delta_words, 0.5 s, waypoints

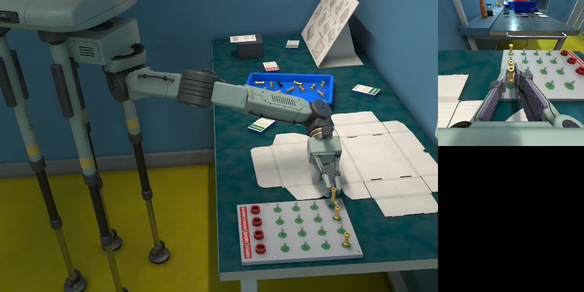R 242 775 1018, 2 35 -94, -100 0 -3, 13. Base. Camera 839, -3 53 85, 100 7 0

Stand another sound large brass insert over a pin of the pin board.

R down 21 tipaway 0 open 15 B500500500
